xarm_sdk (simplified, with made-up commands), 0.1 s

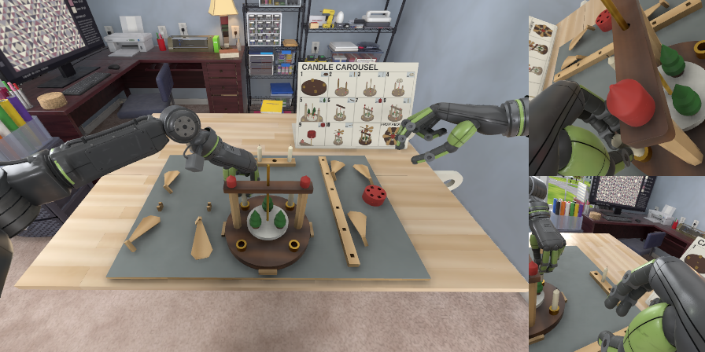R 471 -287 240, -2 55 -84, 72 59 37, 23, tips 15 28 124, 24 66 125, 6 66 125, -10 41 66, -21 39 59. L 505 52 91, -3 -2 -100, -26 97 -2, 5, tips 16 -36 124, 24 -58 126, 6 -54 125, -10 -43 56, -22 -42 51. Base. Head 0 42. Camera 106 -2 500, 74 0 -67, 0 -100 0
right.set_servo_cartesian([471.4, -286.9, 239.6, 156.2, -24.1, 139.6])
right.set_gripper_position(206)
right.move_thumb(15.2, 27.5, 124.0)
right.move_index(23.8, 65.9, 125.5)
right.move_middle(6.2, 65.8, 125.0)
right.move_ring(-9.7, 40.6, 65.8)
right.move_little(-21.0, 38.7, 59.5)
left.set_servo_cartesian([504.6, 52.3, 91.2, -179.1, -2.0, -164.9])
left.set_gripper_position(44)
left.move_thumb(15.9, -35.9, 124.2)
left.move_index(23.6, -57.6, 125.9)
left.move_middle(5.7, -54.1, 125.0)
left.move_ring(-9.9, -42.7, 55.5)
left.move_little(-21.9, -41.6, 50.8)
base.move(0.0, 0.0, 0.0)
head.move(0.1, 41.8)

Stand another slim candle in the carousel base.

right.set_servo_cartesian([471.7, -286.8, 239.5, 156.2, -24.1, 139.6])
right.set_gripper_position(207)
right.move_thumb(15.2, 27.7, 124.0)
right.move_index(23.4, 66.2, 125.8)
right.move_middle(6.3, 65.6, 124.9)
right.move_ring(-9.7, 40.7, 65.7)
right.move_little(-20.8, 38.8, 59.5)
left.set_servo_cartesian([504.6, 52.7, 89.8, -179.2, -2.0, -164.8])
left.set_gripper_position(0)
left.move_thumb(16.4, -37.9, 123.1)
left.move_index(23.2, -54.5, 124.9)
left.move_middle(6.2, -53.6, 124.5)
left.move_ring(-10.0, -43.0, 55.2)
left.move_little(-21.5, -41.6, 50.9)
base.move(-0.1, 0.2, 0.0)
